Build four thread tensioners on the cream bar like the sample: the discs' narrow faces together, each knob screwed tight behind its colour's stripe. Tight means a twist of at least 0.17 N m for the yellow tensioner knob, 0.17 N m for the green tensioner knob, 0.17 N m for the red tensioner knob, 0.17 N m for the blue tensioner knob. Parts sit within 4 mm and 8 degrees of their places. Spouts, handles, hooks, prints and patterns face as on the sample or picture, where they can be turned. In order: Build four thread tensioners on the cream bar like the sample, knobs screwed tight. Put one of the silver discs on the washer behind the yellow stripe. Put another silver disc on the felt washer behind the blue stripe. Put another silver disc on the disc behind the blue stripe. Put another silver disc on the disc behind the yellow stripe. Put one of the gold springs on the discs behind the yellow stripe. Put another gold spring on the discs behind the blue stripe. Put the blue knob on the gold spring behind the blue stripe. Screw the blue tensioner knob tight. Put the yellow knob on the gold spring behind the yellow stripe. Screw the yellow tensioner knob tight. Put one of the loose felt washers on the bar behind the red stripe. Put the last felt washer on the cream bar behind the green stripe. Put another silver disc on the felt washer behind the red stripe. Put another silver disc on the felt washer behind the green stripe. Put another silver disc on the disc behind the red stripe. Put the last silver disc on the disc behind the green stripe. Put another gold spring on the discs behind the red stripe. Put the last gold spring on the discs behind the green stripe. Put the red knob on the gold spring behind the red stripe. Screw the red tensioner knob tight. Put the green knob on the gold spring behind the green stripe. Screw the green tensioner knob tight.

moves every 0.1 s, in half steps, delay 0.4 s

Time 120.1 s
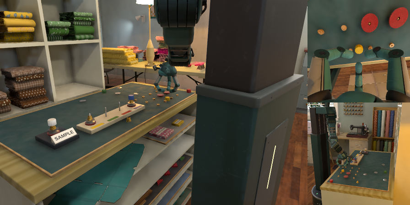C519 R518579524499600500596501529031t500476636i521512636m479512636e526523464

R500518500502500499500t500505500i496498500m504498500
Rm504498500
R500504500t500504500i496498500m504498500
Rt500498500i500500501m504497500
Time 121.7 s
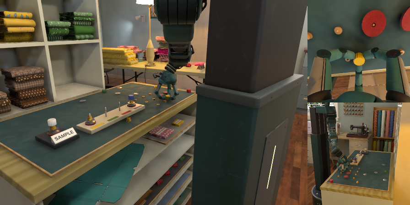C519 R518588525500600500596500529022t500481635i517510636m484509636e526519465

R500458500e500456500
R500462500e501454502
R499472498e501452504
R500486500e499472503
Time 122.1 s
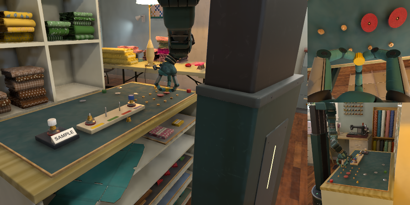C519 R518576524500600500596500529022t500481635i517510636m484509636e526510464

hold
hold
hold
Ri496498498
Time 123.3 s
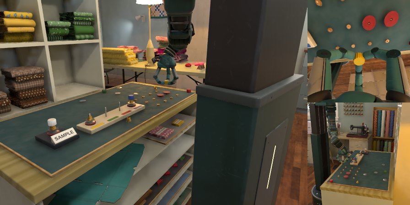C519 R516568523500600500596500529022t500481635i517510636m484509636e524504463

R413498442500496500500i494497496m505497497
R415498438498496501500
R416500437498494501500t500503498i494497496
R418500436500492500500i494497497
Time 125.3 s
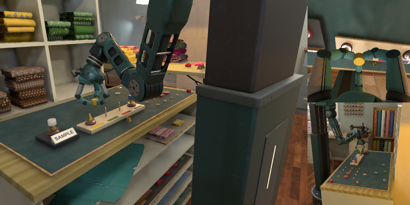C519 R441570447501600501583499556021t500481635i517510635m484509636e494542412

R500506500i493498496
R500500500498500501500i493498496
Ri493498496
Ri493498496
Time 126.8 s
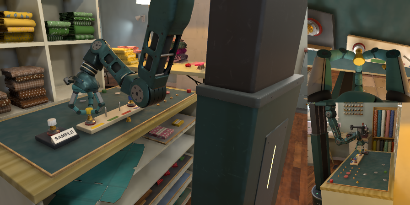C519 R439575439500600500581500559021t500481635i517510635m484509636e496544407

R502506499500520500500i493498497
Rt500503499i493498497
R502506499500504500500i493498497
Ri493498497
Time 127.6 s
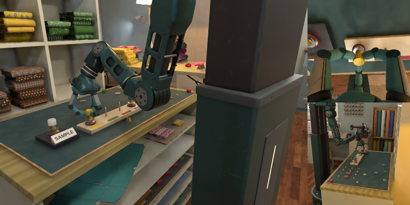C519 R438576439500600500592500538021t500481635i517510635m484509636e499545404

Ri493499497
Ri494499497m505497497
R500502500500504500500t500501500i497499499m502499499
R502504499499512498500t500499500i500500501m500500501
R502506499499514498500i501501500m499500500
R502506499500512500500t500498500i502501500m498501500
R502496499500508500500t500498500i502501500m498501500
R500484500t500497500i503501500m497502500
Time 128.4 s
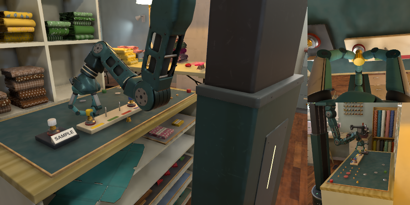C519 R438576439500600500593500536021t500481635i517510635m484509636e499545403

R500472500t500497500m498501500
R500468500t500498500m498501500
R507476503m498501500
R516490506t500500501i501500501
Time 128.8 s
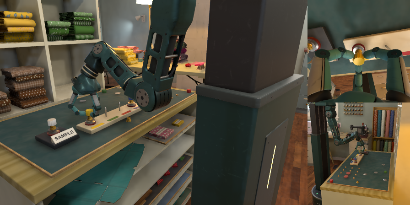C519 R439576439500600500596500528026t500478635i519511636m482510636e500546402

R516506506
R509516503t500500501
R503514501
hold
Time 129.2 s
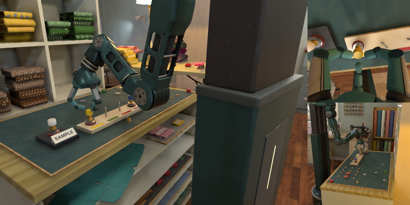C519 R440571439500600500596500528031t500476635i521512636m480512636e498545404

R503508501501500497500
Rt500499502
hold
R505508516t500499503
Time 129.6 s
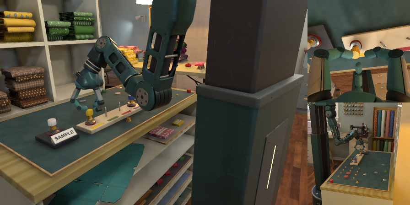C519 R441572440499600500596501528031t500476635i521512637m479512636e500545404

R509508532t500498503
R524508525
R540508500
R531508475t500498503
R505510456
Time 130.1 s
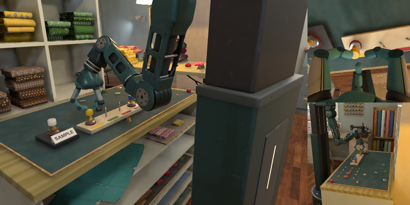C519 R441572441499600500596501529032t500476635i521512637m479512636e499545404

R477508465t500498504
R457508492
R465508523t500495504
R491508544t500494505
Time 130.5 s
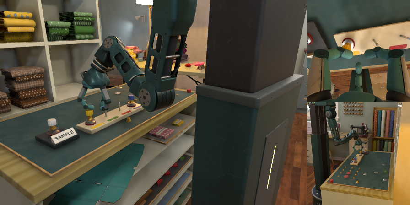C519 R447572442499600500596501528032t500476635i521512637m479512636e502546403

R521508536t500494505
R544508512t500494505
R537510480
R515512457
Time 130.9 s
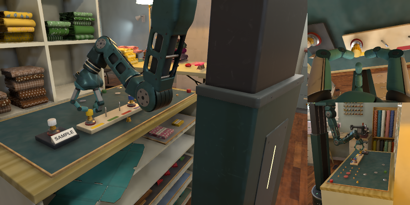C519 R441572438500600500596500528030t500479635i521512637m479512636e499545403

R485512462
R460510483t500497503
R463510512
R483510540t500495504
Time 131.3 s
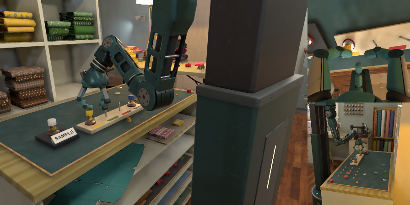C519 R446572443499600500596501528033t500474637i521512637m479512636e502546403

R513508542
R540510522t500495504
R541510490
R525510462
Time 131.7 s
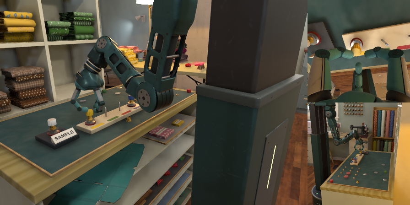C519 R441572439499600500596500528031t500477636i521512637m479512636e500546403

R494510458t500499503
R464510473
R460510505
R472510535
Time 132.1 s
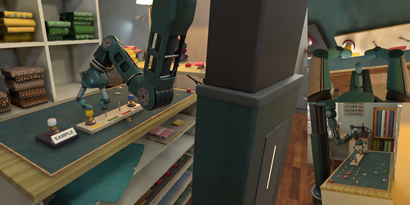C519 R446572443499600500596501528034t500473637i521512637m479512636e502546404

R503508541
R534508530
R543510501
R533510469
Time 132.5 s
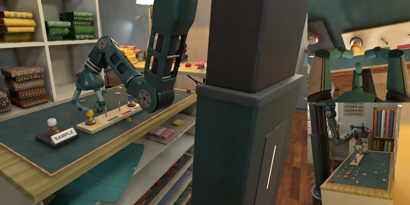C519 R443572437499600500596500528031t500477636i521512637m479512636e500546402

R503510457
R471510466t500499502
R461510495
R466508529
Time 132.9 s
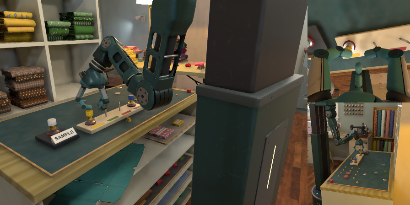C519 R446572443499600500596501528033t500474637i521512637m479512636e501546404

R494508542
R526508536t500495503
R541508509
R540508477t500497503
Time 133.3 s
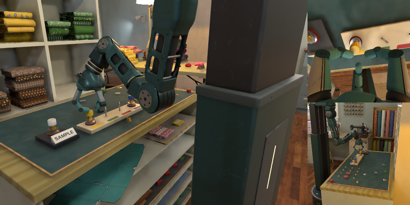C519 R442572438500600500596500528031t500477636i521512637m479512636e501546402

R512508459t500499503
R478508459
R462508486t500499503
R461508521t500497503
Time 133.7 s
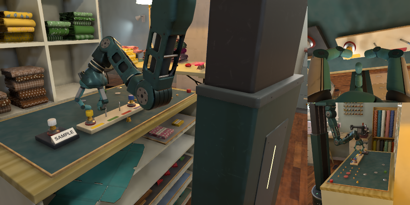C519 R445572444499600500596501528033t500474637i521512637m479512636e501546404

R485508539
R517508541t500496503
R538508518
R543508486
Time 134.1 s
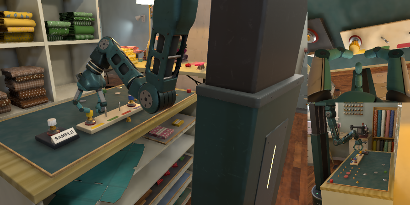C519 R443572437500600500596500528031t500477636i521512637m479512636e501546401

R522508464
R489508457
R466508477
R458508508
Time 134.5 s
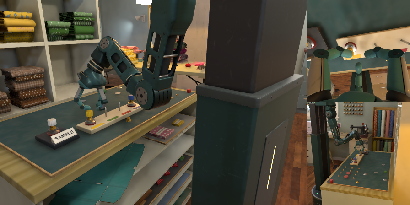C519 R444572444499600500596501528033t500474637i521512637m479512636e500545405

R476508532
R507508543
R529508526
R534508494t500497503
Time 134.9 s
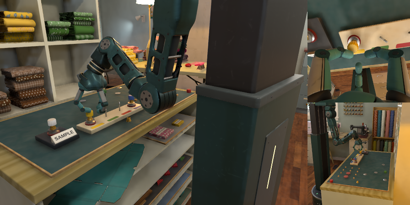C519 R444573437500600500596500528031t500477636i521512637m479512636e502546401

R527510483
R513510487t500499502
Rt500500502
hold
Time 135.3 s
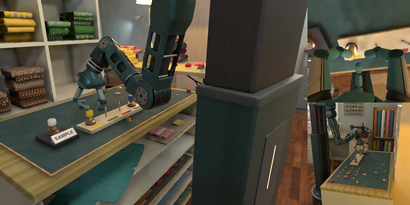C519 R443572444499600500596501529033t500474637i521512637m479512636e500545405

R505508497
R505502497t500500502
R503492498
R490490495499488498500
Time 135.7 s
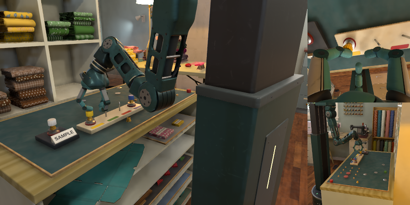C519 R446573442499600501596501528033t500474637i521512637m479512636e502546403

R473494491500474500500t500501499
R463498491500466500500
R462500489500464500500t500501498
R473506491500464500500
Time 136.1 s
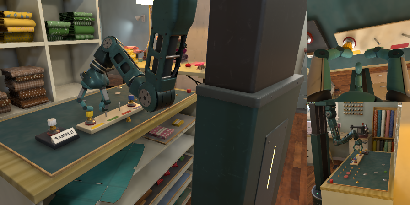C519 R447572441500600500596500528033t500474638i521512637m479512636e502546403

R489512498500466500500
R498518501500476500500
R501524502500486500500t500501500i499499500m501500500
R502524499500492500500t500505500i496497500m504498500
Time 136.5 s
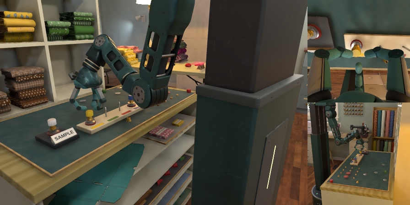C519 R440571439500600500587500549032t500476637i521512637m479512636e496544407

R500516500
R500506500500504500500t500504500i496497500m504498500
R500502500500512500500t500503500i495497500m500500501
R500502500500538500500t500503500i499500500m499500500
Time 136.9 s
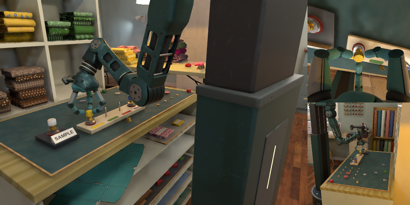C519 R438575439500600500576499565032t500476636i521512637m479512636e495543408

R500502500500570500500t500502498i495497497m505497497
R500500500500586500500t500506494i489494491m513493491
R502500499500590500500t500511491i483490486m518490487
R502498499501588502500
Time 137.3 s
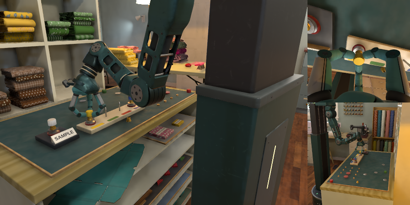C519 R438577439500600500577499563023t500481637i517510637m482510637e495544407

R502498499501582502500t500509494i485491488m515491490
R501498497501562502500t500504497i493496495m507496496
R501498497500534500500t500499500i500500501m500500501
R499498498500510500500i501501500m499501500
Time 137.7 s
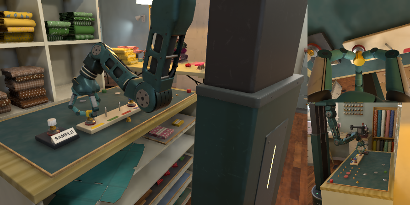C519 R438577439501600500600499509021t500482635i516509636m483510636e501546401

R499498498500494500500t500498500i502501500m498501500
R501498497500466500500t500498499i502501499m498501499
R502500499500434500500t500498499
R500500500500418500500t500498500
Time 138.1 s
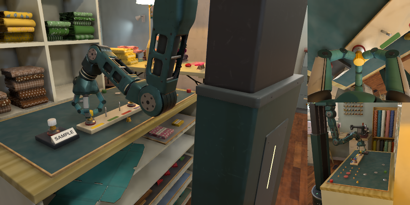C519 R438577439500600500594500465021t500482635i516509636m483510636e503547397

R498500501500414500500t500499500i501501500
R499500503500412500500t500499501
R501500502500414500500t500500501i499500500m500500501
R500500500498436501500t500504501i496498500m503498501
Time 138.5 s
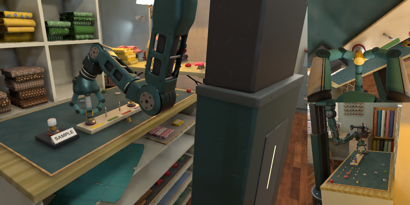C519 R438577439500600500600500490026t500479635i518511636m481511636e502547399

R498500501498466501500
R500498500500490500500t500504500i496498500m504498500
R500500500500506500500t500499500i499499499m502499499
R500500500499536498500t500504496i492495494m508495494
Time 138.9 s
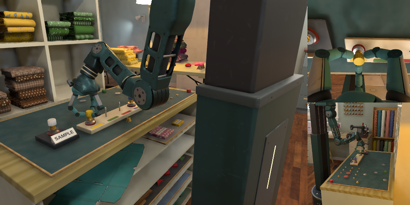C519 R438577439500600501585499553028t500478635i519511636m480511636e497545405

R501500502499570498500t500508494i487493490m513493490
R500500500502588499500i488493492
R501498497503592501500t500509495i488493491m513493491
R501498497501588502500t500510494i486492490m514492489
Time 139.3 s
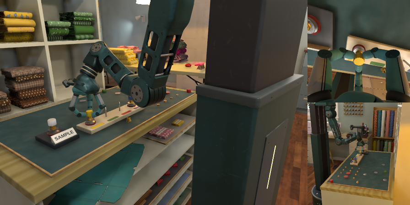C519 R438577439500600500577500564023t500481636i517510637m482510637e496544407

R499498498500584500500i487492490m514492490
R499498498500562500500t500504498i494496496m507496496
R499498498501534502500t500499500i499500500m500500501
R499498498501512502500t500498500i501500500m499501500
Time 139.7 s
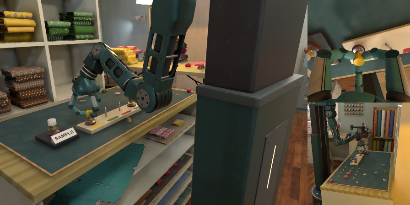C519 R438577439501600500600499510021t500482635i515509636m483510636e501546401

R499498498500496500500t500498500i502501500m498501500
R499500498500466500500t500498500i502501500m498501499
R499500498500434500500
R500500500500418500500
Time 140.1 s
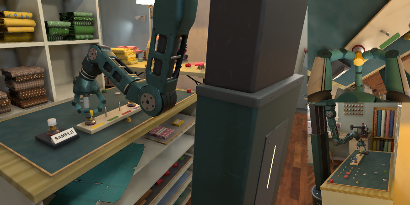C519 R438577439500600500594500466021t500481635i516509636m483510636e503547397

R501500502500414500500i500500499
R498500501500412500500
R498500501500414500500t500501501i499500500
R500498500500436500500t500504501i497498501m504498501
